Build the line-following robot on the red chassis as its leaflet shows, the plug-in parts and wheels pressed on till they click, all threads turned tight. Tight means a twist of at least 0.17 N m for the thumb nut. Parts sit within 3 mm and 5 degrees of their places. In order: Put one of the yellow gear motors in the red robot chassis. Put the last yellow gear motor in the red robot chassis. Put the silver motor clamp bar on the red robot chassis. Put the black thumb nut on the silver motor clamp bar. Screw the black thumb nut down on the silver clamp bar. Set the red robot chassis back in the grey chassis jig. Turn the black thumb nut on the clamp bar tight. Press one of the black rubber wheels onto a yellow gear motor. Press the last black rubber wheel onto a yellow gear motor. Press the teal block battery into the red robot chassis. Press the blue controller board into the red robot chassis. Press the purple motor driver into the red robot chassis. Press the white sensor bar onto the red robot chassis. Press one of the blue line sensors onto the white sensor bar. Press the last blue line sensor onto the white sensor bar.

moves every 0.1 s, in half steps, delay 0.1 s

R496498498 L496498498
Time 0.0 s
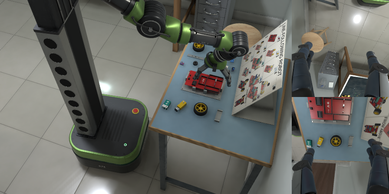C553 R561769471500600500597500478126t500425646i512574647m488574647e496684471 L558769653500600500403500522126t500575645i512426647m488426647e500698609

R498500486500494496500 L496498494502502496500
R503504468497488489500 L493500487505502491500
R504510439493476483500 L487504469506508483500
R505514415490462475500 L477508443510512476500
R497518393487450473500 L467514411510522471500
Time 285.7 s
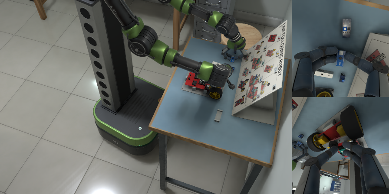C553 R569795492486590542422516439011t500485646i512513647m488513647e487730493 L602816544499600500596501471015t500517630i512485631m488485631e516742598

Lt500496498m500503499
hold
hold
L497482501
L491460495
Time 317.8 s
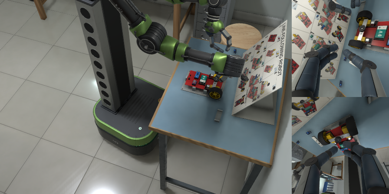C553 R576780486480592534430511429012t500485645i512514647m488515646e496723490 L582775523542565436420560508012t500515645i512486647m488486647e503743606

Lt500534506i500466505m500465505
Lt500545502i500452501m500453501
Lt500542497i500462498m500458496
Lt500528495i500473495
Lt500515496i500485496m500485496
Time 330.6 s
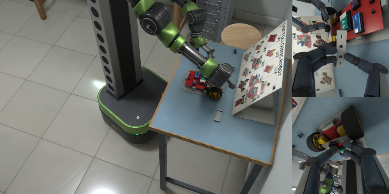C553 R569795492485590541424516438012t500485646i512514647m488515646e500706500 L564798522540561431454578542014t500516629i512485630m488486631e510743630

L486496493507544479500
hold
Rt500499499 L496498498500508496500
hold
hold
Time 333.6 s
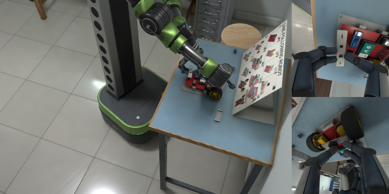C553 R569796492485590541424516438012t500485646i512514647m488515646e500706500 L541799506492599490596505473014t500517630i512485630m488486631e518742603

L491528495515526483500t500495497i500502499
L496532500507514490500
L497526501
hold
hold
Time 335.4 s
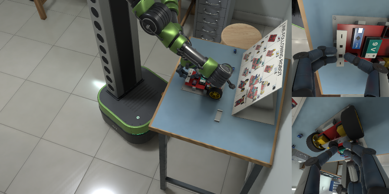C553 R569796492485590542424516438012t500485645i512514647m488515646e500706500 L540805505501600500591499458014t500516629i512485630m488486631e517741599

L503502504496500494500
Rt500500501 L504504505496500494500
L503504504
L501504503499500497500
L499504502
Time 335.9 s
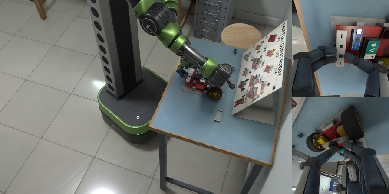C553 R569796492485590541424516438012t500485645i512514647m488515646e500706500 L541806506504600498591495458014t500516629i512485630m488486631e517741600

hold
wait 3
L500500500498500499500
L500502500
L499504502
L499504502497500501500
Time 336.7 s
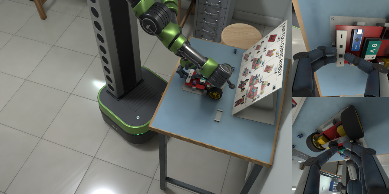C553 R569796492485590541424516438012t500485646i512514647m488515646e500706500 L541807506505600498591494458014t500516629i512485630m488486631e517741600

L499506502
hold
L499504502
L499504502
hold
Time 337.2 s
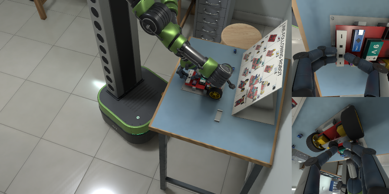C553 R569796492485590541424516438012t500485646i512514647m488515646e500706500 L541808506505600497591494458014t500516629i512485630m488486631e517741600

hold
hold
R495504504 Lt500497498m500503499
R495506504 Lt500499500i500501500m500501500
Lt500501500i500499500m500499500
R494506504 Lt500502500i500498500m500498500
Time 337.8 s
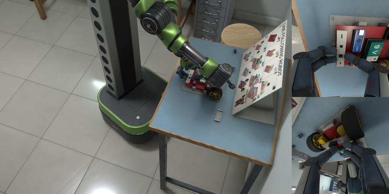C553 R569796492485590542423516438012t500485645i512514647m488515646e502704499 L541808506505600497591494458014t500517629i512485630m488486631e517741600

L500500500t500503500i500496500m500497500
Lt500503500m500497500
Lm500496500
hold
Rt500499501 L499496502
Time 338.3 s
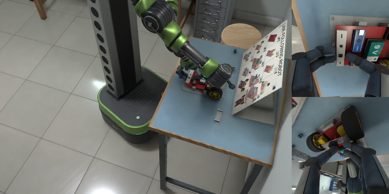C553 R569796492485590542424517438012t500485645i512514647m488515646e503702498 L541808506505600497591494458022t500520629i512481631m488482631e517741600

L500492500
L498488504
L496486507
L493488514
L491492518
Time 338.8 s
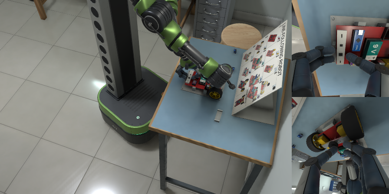C553 R569796492485590542424517438012t500485645i512514647m488515646e503702498 L541807506505600497591494458024t500521629i512480631m488480631e517741601

L489496521
L488500519
L490504515
L495506509
L498508504
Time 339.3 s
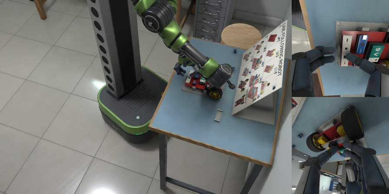C553 R569796492485590542424517438012t500485645i512514647m488515646e503702498 L538806510505600497591494458024t500521629i512480631m488480631e516742605

L499508502
L499510502
L499512502t500501501
L499516502
L499518502
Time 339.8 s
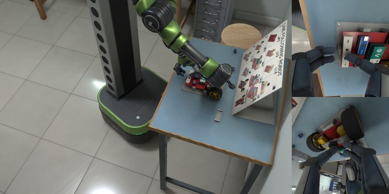C553 R569796492485590542424516438012t500485645i512514647m488515646e503702498 L538807510505600496591494459023t500520628i512480631m488480631e516742605

L498520504502500501500t500502503
L498522504
Lt500503504
L495520504t500504505
L495516504t500505505
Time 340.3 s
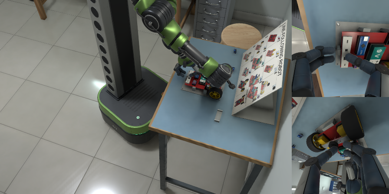C553 R569796492485590542424516438012t500485645i512514647m488515646e503701498 L539808509506600496591493459022t500519627i512480631m488480631e516742604

L495508504
L495500504t500506506
L498492504
L498488504
hold
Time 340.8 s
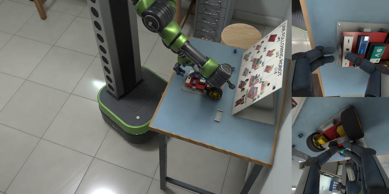C553 R569796492485590542424516438012t500485646i512514647m488515646e503702498 L538806510505600496591494459024t500522631i512480631m488480631e516742605

hold
Lt500498498
Lt500497497
Lt500497497
L500496500
L500480500499498502500
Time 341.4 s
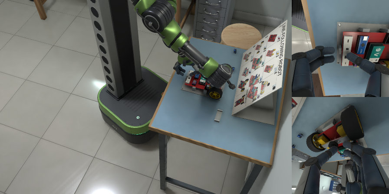C553 R569796492485590542424517438012t500485646i512514647m488515646e503701498 L538806510505600497591494459025t500522630i512480631m488480631e516742605

L502462501498494504500
L510454503493480510500
L520456506488464519500
L533462510482450527500
L545468514480440530500
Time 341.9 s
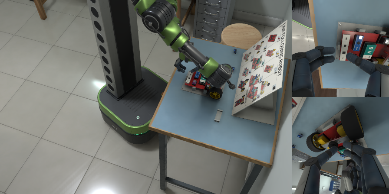C553 R569796492485590542424517438012t500485646i512514647m488515646e503701498 L539799510500600493595497468024t500521630i512480631m488480631e516742606

Rt500499500 L550474517480436530500
L553480516480432530500
L553486516481432528500
L553488516481430528500
Rt500499501 L550490517482430527500
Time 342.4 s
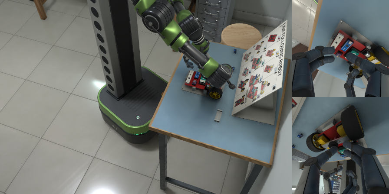C553 R569796492485590542424516438012t500485645i512514647m488515646e503701498 L549794513486596475598517512024t500521630i512480631m488480631e518743608

L550490517483430525500
L551492515484428523500
L549496514486428522500
L549498514486428522500
L546498515489428521500
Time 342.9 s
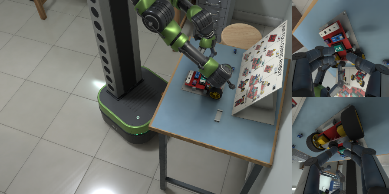C553 R569796492485590542424516438012t500485645i512514647m488515646e503701498 L560792515487589455575538554024t500521630i512480631m488480631e519743610

L546498515490426520500
L547498513492426520500
Rt500499502 L549500514493426519500
L547500513495426518500
L547500513497424519500
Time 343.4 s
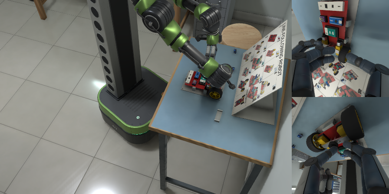C553 R569796492485590542424516438012t500485645i512514647m488515646e503701498 L570792518501584445532552580024t500521630i512480631m488480631e521743610

L548502511498424517500
L550504512500424518500
L550504512502424517500
L551504510502424517500
Rt500498500 L551508510505426516500
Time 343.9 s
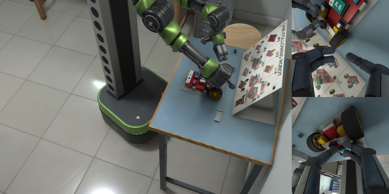C553 R569796492485590542424517438012t500485646i512514647m488515646e503701497 L581792521520584450479554582024t500521630i512480631m488480631e525742606

L553510511508426515500
L555512510510426516500
L555518510511426517500
L552522509511426517500
L543528509512434515500
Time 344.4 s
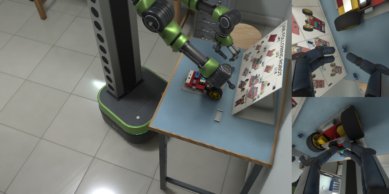C553 R569796492485590542424516438012t500485645i512514647m488515646e503701497 L592795523532589469434545560024t500521630i512480631m488480631e532739598

L531532505511446513500
L521534504509464509500
Re495510504 L510534503504480505500
L504526502
hold
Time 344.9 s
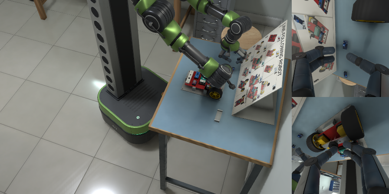C553 R569796492485590542424516438012t500485645i512514647m488515646e503702498 L599802525532594488413534535024t500521630i512480631m488480631e540735591

hold
Rt500499502
hold
hold
Rt500498501 L498502499502500505500
L498504499505500512500
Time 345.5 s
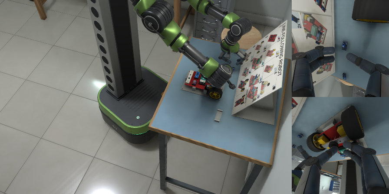C553 R569796492485590542424517438012t500485646i512514647m488515646e503702498 L599804525532594488412534534024t500521630i512480631m488480631e540735591

L499510497508500520500
L502518496511500526500
L502526496513500531500
L502530496513500531500
L499534497508500524500
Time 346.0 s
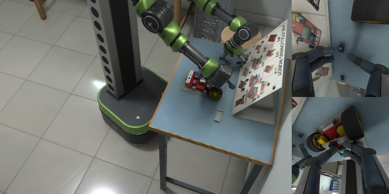C553 R569796492485590542424517438012t500485646i512514647m488515646e503702498 L599807525516598494408517536024t500521630i512480631m488480631e547730584

L498536499504500513500
L499532502
L500524500
hold
Rt500497500
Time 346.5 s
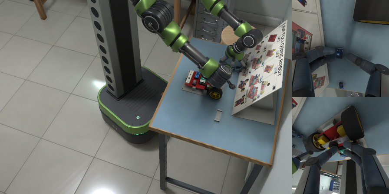C553 R569796492485590542424517438012t500485646i512514647m488515646e503702498 L599814524508600497407509536024t500521630i512480631m488481631e556723577

L497502501m500499500
hold
Rt500498501 Lm500498500
L499500502
Rt500498502 Lt500499499i500501500m500500501
Lt500496498i500503499m500502500
Lt500493497i500505498m500504499
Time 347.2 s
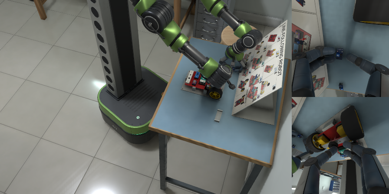C553 R569796492485590542424516438013t500485645i512514647m488515646e503703498 L599814524508600497407509536023t500521629i512481631m488481630e556723577

Lt500492496i500506497m500506497
Lt500493497i500505498m500506498
Lt500495498i500504499m500505499
Rt500498502 Lt500503503i500498502m500499502
L500500500t500505504m500496502
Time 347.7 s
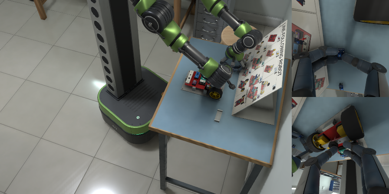C553 R569796492485590542424516438012t500485645i512514647m488515646e503702498 L599815524508600497407509536006t500511625i512488628m488488628e556723577

Li500497502m500496502
Rt500498501 L502502501
hold
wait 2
Lt500496500i500504500m500504500
hold
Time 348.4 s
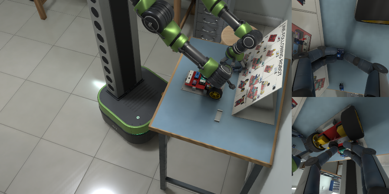C553 R569796492485590542424517438012t500485646i512514647m488515646e503702498 L599815524508600497407509536015t500516629i512485630m488485630e556722577

Lt500495500i500505500m500505500
Lt500499500i500501500m500501500
Lt500497498i500502499m500502499
hold
Lt500496498i500503499m500503499
hold
Rt500497500
hold
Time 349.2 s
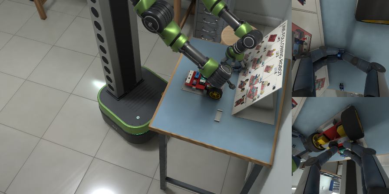C553 R569796492485590542424517438012t500485646i512514647m488515646e503702498 L599815524508600497407509536008t500512629i512488631m488488631e557722577

hold
Rt500498501
hold
Rt500498502
L497500501
L497498501
L497496501
L499496502
L500494500
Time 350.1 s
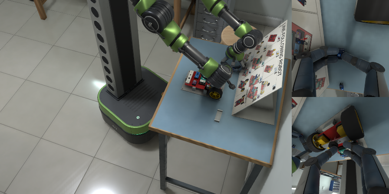C553 R569796492485590542424516438012t500485645i512514647m488515646e503702498 L599814524508600497407509536005t500511628i512489630m488489631e556722577

L500494500t500498500i500502499m500502499
hold
Lt500498499m500502499
Li500502499
Lm500502499
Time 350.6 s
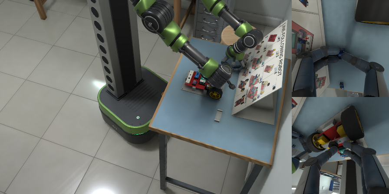C553 R569796492485590542424516438012t500485645i512514647m488515646e503702498 L599814524508600497407509536004t500510629i512490630m488490630e556723577

Lt500498499
L499498502
L499488502
L497478501498498499500
L495470502493496492500
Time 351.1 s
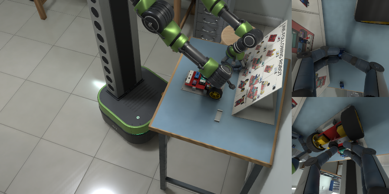C553 R569796492485589542424517438012t500485645i512514647m488515646e503702498 L599813524508600497407509536004t500510629i512490630m488490630e556723577

L493466501486492484500
Rt500498502 L481462502480484474500
L466458501474474468500
L445456498471462469500
L426454496469450473500
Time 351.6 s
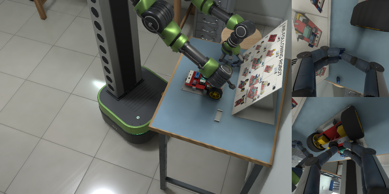C553 R569796492485589542424517438012t500485646i512514647m488515646e503702498 L596805524524596487407526524004t500510629i512490630m488490630e544733588

L412456493471442483500
L404462491471436492500
Rt500498501 L404468489473434504500
L406474490476434512500
Rt500498500 L409480489478434520500
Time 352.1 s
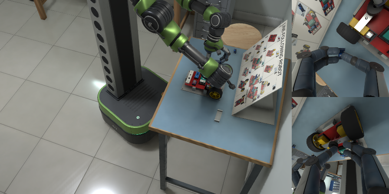C553 R569796492485590542424517438012t500485646i512514647m488515646e503702498 L579797522539590483409535477004t500510629i512490630m488490630e525742605

L411484490480436526500
L414488492482438531500
L416490493482440536500
L417494491484440539500
L419500492487442543500
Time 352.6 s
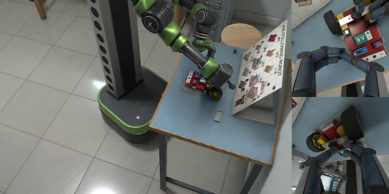C553 R569796492485590542424516438013t500485645i512514647m488515646e503702498 L560794519528595486425512435004t500510629i512490630m488490630e518743614

L421508491492444546500
L426516491496448547500
L441524492500454543500
L458532494504462536500
L476538499503476524500
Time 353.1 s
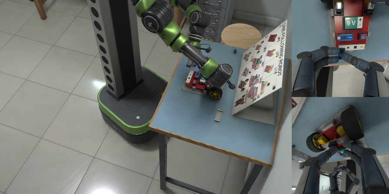C553 R569796492485590542424516438013t500485645i512514647m488515646e503702498 L545797517502599488455490411004t500510629i512490630m488490630e516743618

L489540499503486513500
L496530500
hold
L499504502
hold
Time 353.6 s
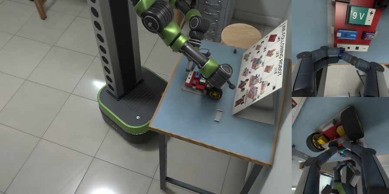C553 R569796492485590542424516438013t500485645i512514647m488515646e503702498 L543803517495599490464489407004t500510629i512490630m488490630e516743617

hold
L497502501494502499500
Rt500499502 L496502503490502502500
L496504503490500502500
L496504503
hold
